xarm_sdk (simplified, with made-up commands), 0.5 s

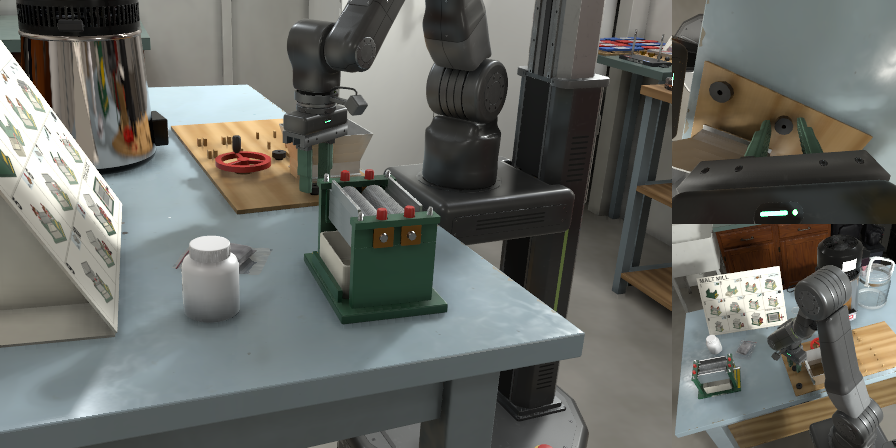R 404 110 860, 0 0 -100, 86 50 0, 37. Base. Camera 823 1241 1256, -35 -86 -36, -93 37 3
arm.set_servo_cartesian([403.7, 110.0, 859.6, -179.9, -0.1, 120.3])
arm.set_gripper_position(287)
base.move(0.0, 0.0, 0.0)

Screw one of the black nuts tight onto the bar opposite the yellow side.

arm.set_servo_cartesian([403.3, 109.6, 860.5, -179.9, 0.0, 120.3])
arm.set_gripper_position(1)
base.move(0.1, 0.0, 0.0)
